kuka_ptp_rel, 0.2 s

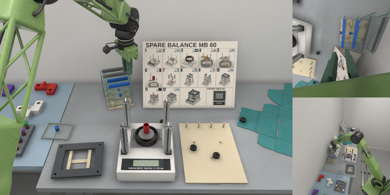R joints -10 34 94 0 51 33, 863 136 185, -1 0 -100, 40 92 -1, 22. Torso joints 577. Base. Camera 141 -451 814, 64 44 -64, 56 -83 -1

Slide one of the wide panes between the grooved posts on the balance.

PTP_REL {A1 -2.68, A2 1.92, A3 -2.41, A4 -0.13, A5 0.23, A6 10.33}
